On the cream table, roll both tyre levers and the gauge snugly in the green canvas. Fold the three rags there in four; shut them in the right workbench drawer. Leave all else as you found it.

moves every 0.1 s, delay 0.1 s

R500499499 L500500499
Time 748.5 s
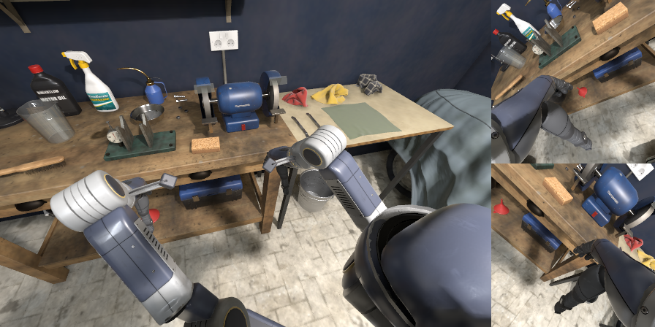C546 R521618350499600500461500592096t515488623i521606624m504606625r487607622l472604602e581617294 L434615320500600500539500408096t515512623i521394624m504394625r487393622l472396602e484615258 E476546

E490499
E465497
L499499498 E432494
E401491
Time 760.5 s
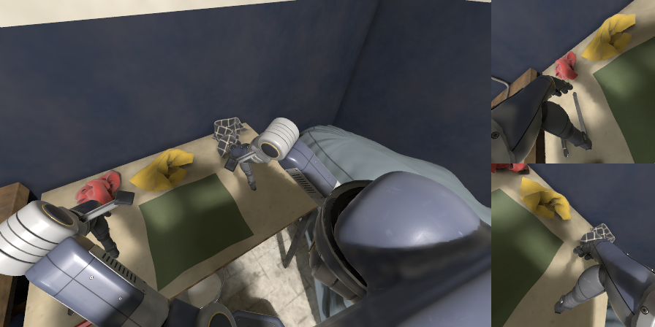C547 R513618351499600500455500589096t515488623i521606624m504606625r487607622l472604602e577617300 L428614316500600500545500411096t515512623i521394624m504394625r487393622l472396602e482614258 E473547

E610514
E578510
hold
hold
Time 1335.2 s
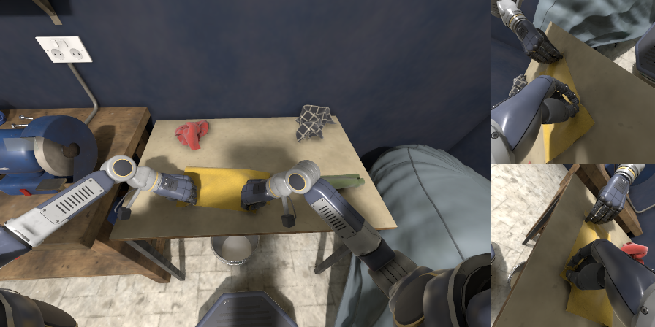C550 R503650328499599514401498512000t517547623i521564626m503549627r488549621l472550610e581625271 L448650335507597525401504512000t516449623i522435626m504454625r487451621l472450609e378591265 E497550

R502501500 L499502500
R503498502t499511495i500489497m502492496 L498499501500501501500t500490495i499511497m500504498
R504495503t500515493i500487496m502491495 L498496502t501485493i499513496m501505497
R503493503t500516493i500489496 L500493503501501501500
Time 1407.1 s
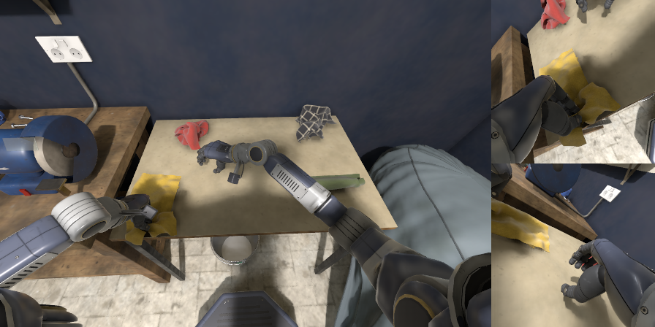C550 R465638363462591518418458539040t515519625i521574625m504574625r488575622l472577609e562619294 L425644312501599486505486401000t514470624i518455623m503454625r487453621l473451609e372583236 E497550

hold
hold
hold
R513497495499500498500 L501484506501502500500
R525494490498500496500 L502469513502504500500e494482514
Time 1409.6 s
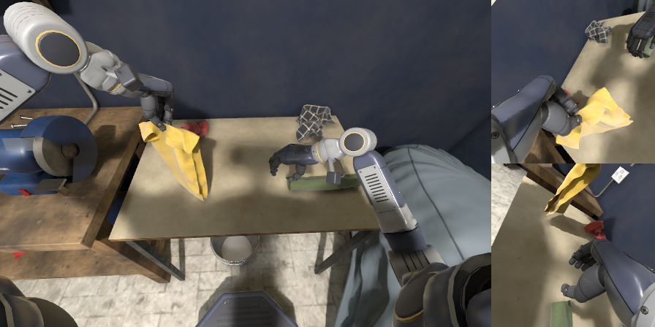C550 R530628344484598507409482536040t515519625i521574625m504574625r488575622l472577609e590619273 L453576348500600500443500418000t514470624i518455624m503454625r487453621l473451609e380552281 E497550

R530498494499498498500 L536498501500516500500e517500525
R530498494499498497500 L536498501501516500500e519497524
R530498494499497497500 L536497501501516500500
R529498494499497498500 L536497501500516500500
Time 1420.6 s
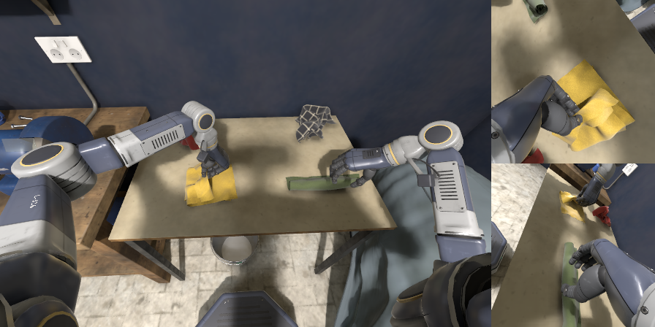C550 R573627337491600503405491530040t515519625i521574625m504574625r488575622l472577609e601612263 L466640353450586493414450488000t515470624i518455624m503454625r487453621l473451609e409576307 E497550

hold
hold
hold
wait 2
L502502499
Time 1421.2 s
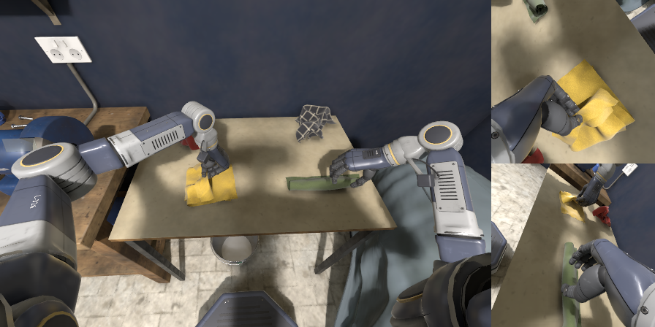C550 R573627337491600503405491530040t515519625i521574625m504574625r488575622l472577609e601612263 L466640353450587493414450488000t515470624i518455624m503454625r487453621l473451609e409576307 E497550

L506504498
L508505498
L508505499
L506505499500500499500
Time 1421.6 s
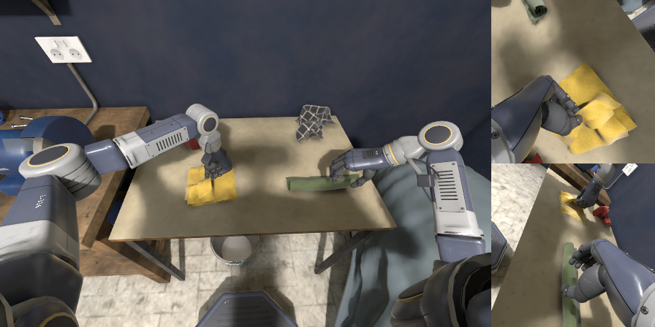C550 R573627337491600503405491530040t515519625i521574625m504574625r488575622l472577609e601612263 L469642353450587493414450488000t515470624i518455624m503454625r487453621l473451609e411578308 E497550

L504504499500500498500
L503503499500501497500
L502503498
L501502498501500499500
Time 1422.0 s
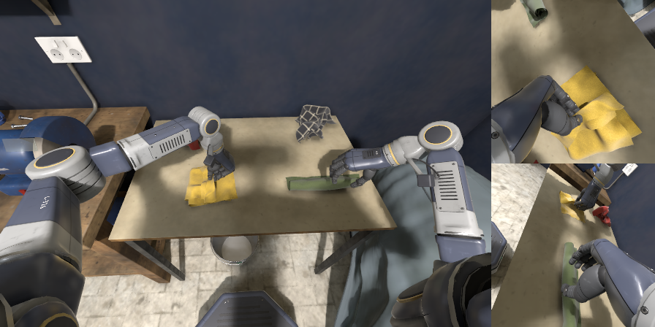C550 R573627337491600503405491530040t515519625i521574625m504574625r488575622l472577609e601612263 L471644353453588493413453489000t515470624i518455624m503454625r487453621l473451609e412579308 E497550

hold
hold
hold
L499499499500500498500t502482495i502508497m501503498r500498500l499498500
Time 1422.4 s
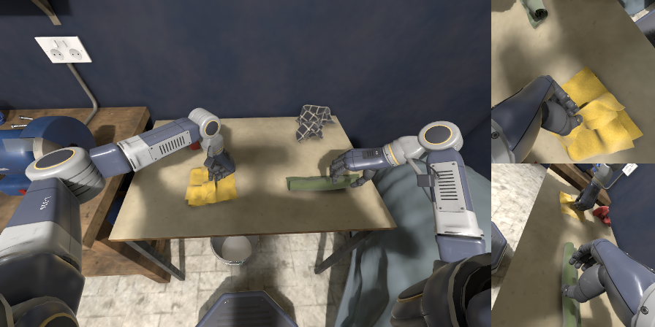C550 R573627337491600503405491530040t515519625i521574625m504574625r488575622l472577609e601612263 L471644353454588494412453488000t515470624i518455624m503454625r487453621l473451609e412580308 E497550

L500498500500500496500t501491498i503497501m500492500r500491501l498492501
L501498500500499495500t500502500i503481502m500483500r499479502l498484501
L501498499501499495500t499507500i501477501m500481500r500485500l500483500
L501498499501500495500t499510501i500479499m501484500
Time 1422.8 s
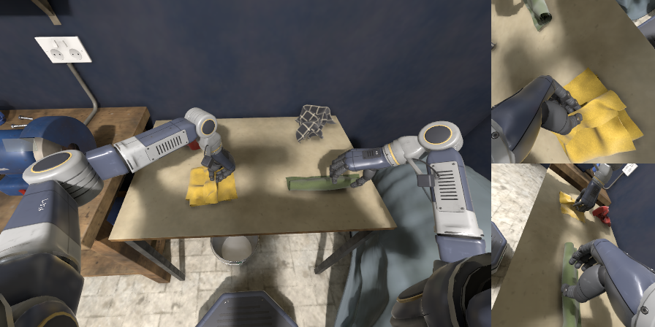C550 R573627337491600503405491530040t515519625i521574625m504574625r488575622l472577609e601612263 L472644353459591494410459487015t515470624i521441626m503439625r487436623l471437610e410581306 E497550

L501498499501500495500t500506501i500489500r501494499l501494499
L501498499501500495500i500497500l501495499
L500498499500500496500r500496500
L500498499
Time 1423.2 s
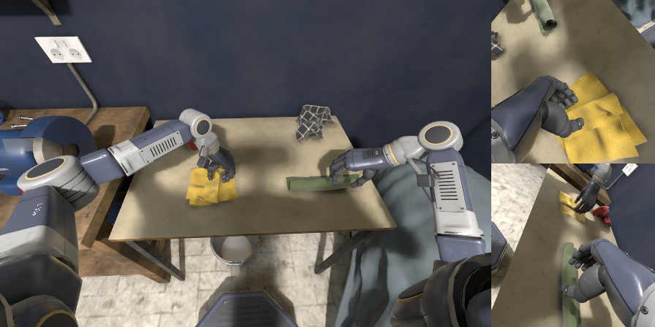C550 R573627337491600503405491530040t515519625i521574625m504574625r488575622l472577609e601612263 L473643353466594495407465487031t515476625i521430625m504431625r488431622l472429609e407583305 E497550

L500499499500500499500
hold
hold
R487499500t500497500i500504500m500504500r500503500l500504500 L500489499501498496500t500504500i500496500m500496500r500495500l500496500e494496498
R475499502t500488500i500512500m500512500r500512500l500512500 L501478499502497493500t500505500i500495500m500495500l500495500e489495495
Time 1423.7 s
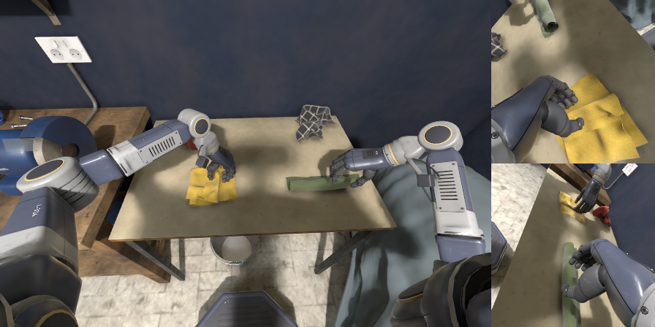C550 R573627337491600503405491530040t515519625i521574625m504574625r488575622l472577609e601612264 L473643353467594495407467487031t515476625i521431625m504431625r487430622l473428609e406582304 E497550

R469499503t500486500i500514500m500515500r500514500l500513500 L500473499502497491500e488496494
R469499503m500511500e496501508 L499474499502496491500
R467500504500498498500i500505500 L491482500502492494500
R465500505500497497500l500501500 L482490501502489496500
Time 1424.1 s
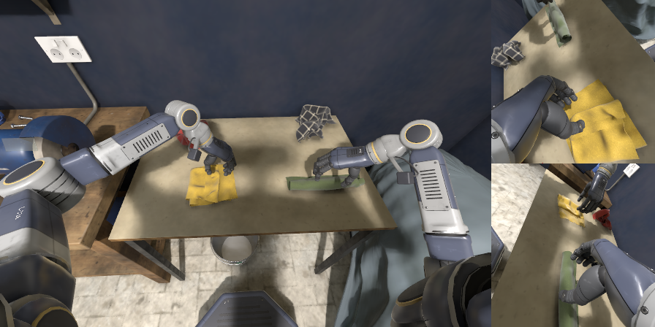C550 R560627339492600502405492529068t515506625i521588625m504589625r488589622l472591609e599613268 L474632353480598496404479480040t515481625i521426625m504426625r487426622l473423609e400581300 E497550

R463500505499496496500 L477494502502487497500
R463499506500496495500 L476494503502486498500
R463500506500496496500 L476494503502487498500
R464500505500496496500e492491524 L477494502502487497500
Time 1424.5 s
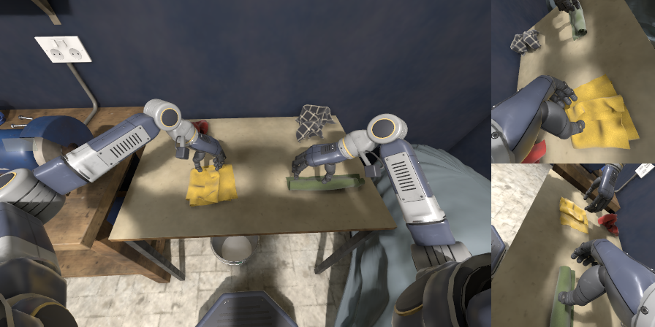C550 R542627342499600501403499523070t515504625i521589626m504589625r488590622l472591609e596611277 L463629355485599496410485459040t515481625i521426625m504426625r487425622l473423609e392582293 E497550

R464500506500496496500e492489525 L477494502502487497500
R464500506500497496500 L476494502502487498500
R463500506499497496500 L476494502502487498500e487498485
R463500506500496496500 L477494502502487498500
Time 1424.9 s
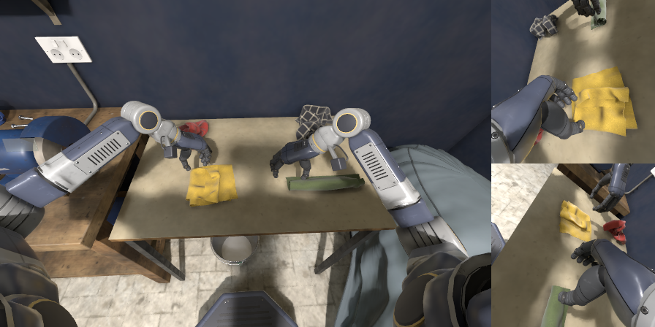C550 R528628345505600500402505518070t515504625i521589626m504589625r488590622l472591609e591607289 L454627356489599496418489443040t515481625i521426625m504426625r487425622l473423609e386583286 E497550

R464500505500496496500 L477494502502487498500
R464500505500496496500 L477493502502487497500
R464500506500496496500 L477493502502487497500
R464500506500496496500 L477494502502487498500
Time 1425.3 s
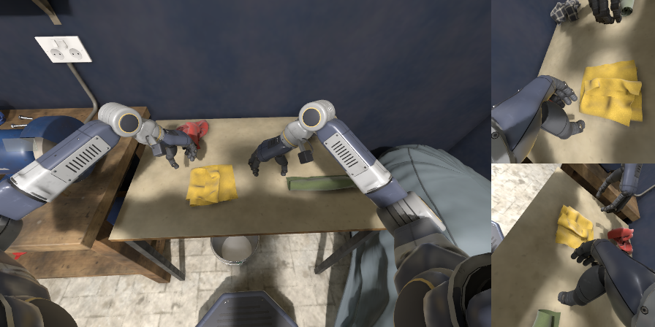C550 R511628348513599499401513511070t515504625i521589626m504589625r488590622l472591609e582602300 L443624358495600497433495426040t515481625i521426625m504426625r487425622l473423609e381583279 E497550

R464500505500497496500e475485523 L478494502501487498500e492498488
R464500505500497496500 L478494502502487498500e493498488
R465500506500496497500 L478493502502487498500e494500488
R467500505500496497500 L479494501502488498500e495501489
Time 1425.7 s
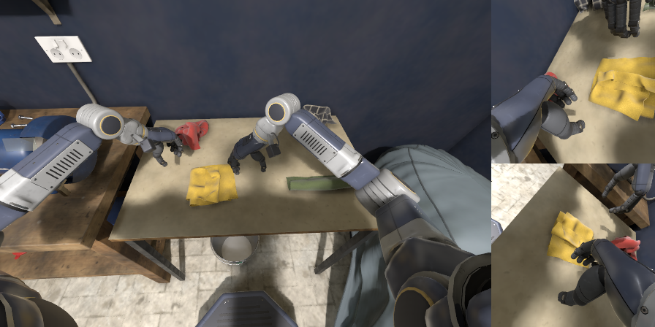C550 R495628351519598499402519505070t515504625i521589626m504589625r488590622l472591609e570595310 L433622359499600499449499414040t515481625i521426625m504426625r487425622l473423609e378583273 E497550

R480499502500498498500 L487496501501493498500
R494499500
hold
L503499498500500501500
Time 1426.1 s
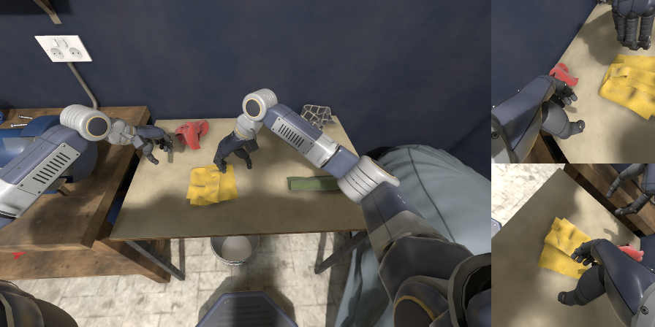C550 R490628352521598499402521504070t515504625i521589626m504589625r488590622l472591609e565593313 L429621360501600500454500411040t515481625i521426625m504426625r487425622l473423609e378583271 E497550

hold
hold
hold
hold
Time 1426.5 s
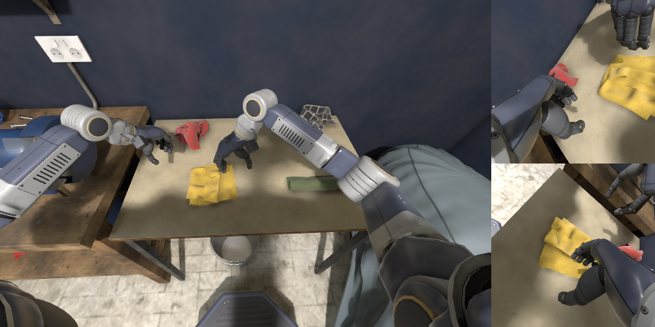C550 R490628352521598499402521504070t515504625i521589626m504589625r488590622l472591609e565593313 L429621359500600500455500411040t515481625i521426625m504426625r487425622l473423609e377583271 E497550

R502500499 L502499500
R503500499 L503499500
hold
hold
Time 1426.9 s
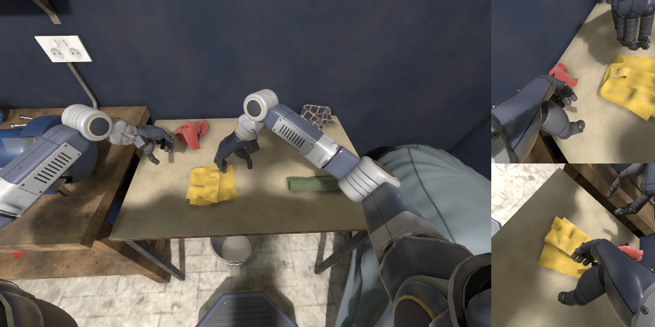C550 R490628352521598499402521504070t515504625i521589626m504589625r488590622l472591609e565594312 L430621360500600500454500411040t515481625i521426625m504426625r487425622l473423609e378583271 E497550

hold
R487503498500498498500
R474507497500496496500
R468508497501496495500
R468508497501496496500
